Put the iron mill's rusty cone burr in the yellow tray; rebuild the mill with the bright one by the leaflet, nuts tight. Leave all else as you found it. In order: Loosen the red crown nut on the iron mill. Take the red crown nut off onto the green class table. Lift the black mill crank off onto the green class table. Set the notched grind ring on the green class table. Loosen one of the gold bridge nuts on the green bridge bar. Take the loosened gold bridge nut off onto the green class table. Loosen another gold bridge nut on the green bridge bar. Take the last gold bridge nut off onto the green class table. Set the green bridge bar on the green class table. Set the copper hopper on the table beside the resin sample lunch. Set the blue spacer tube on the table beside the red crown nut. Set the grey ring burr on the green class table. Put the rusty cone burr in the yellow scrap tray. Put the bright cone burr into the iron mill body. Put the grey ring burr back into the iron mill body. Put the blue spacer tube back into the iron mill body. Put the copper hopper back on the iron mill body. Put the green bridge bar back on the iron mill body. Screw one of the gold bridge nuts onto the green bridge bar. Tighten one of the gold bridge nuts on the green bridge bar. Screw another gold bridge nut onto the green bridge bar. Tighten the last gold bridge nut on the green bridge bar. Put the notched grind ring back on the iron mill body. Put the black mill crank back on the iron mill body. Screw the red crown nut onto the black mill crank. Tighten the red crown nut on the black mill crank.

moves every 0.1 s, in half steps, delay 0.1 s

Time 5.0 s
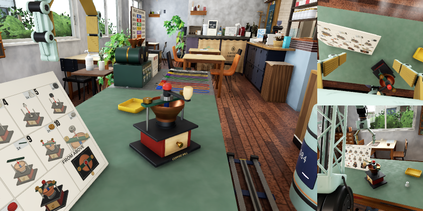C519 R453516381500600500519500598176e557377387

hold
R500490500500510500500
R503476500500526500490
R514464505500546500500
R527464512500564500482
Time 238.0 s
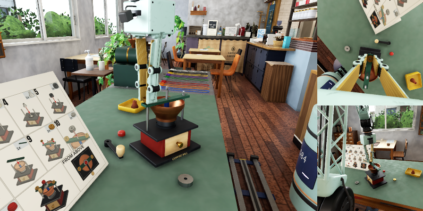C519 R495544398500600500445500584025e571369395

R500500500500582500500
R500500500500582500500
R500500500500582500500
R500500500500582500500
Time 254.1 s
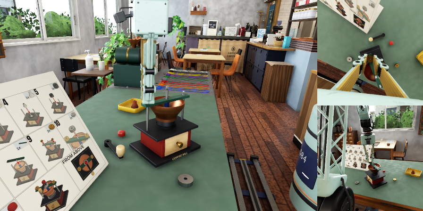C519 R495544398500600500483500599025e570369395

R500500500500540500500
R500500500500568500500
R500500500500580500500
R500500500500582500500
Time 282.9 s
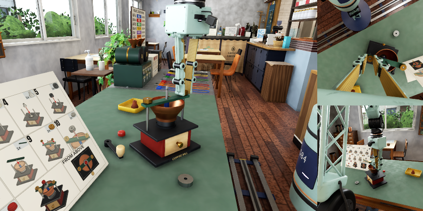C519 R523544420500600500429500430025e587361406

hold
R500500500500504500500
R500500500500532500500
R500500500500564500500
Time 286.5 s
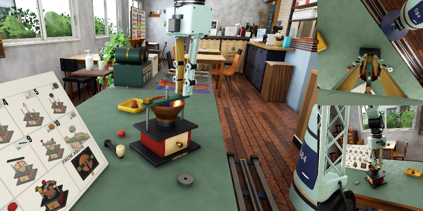C519 R523544420500600500547500412025e587362406

R500500500500582500500
R500500500500558500500
R500500500500522500500
R500500500500504500500
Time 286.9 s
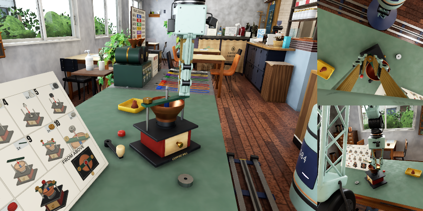C519 R523544420500600500500500400025e587362406

hold
R500500500500500500513
hold
hold
hold
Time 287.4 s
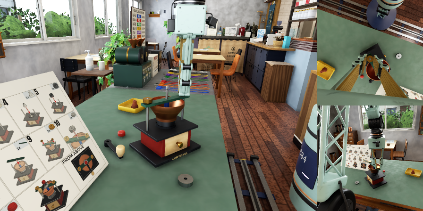C519 R523544420500600500499500400033e587362406

hold
R500500500500476500500
R500500500500444500500
R500500500500424500500
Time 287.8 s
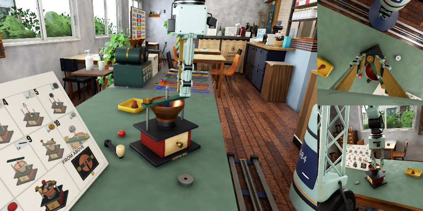C519 R523544420500600500512500401038e587362406

R500500500500420500500
R500500500500420500500
R500500500500420500500
R500500500500422500500
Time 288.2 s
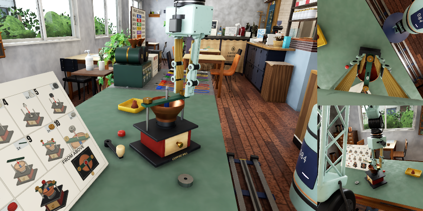C519 R523544420500600500566500425038e587362406

R500500500500422500500
R500500500500420500500
R500500500500420500500
R500500500500422500500
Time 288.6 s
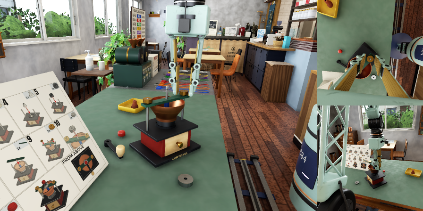C519 R523544420500600500597500476038e587362406

R500500500500422500500
R500500500500420500500
R500500500500420500500
R500500500500420500500
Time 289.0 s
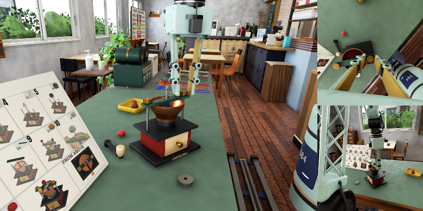C519 R523544420500600500593500536038e587362406

R500500500500422500500
R500500500500422500500
R500500500500422500500
R500500500500420500500
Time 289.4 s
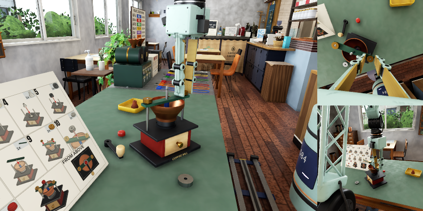C519 R523544420500600500557500582038e587362406

R500500500500420500500
R500500500500420500500
R500500500500422500500
R500500500500422500500
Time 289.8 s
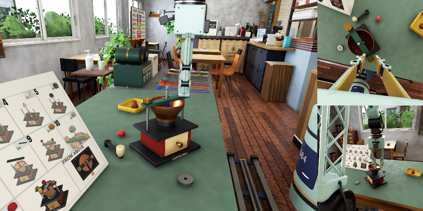C519 R523544420500600500500500600038e587362406

R500500500500422500500
R500500500500422500500
R500500500500422500500
R500500500500444500500
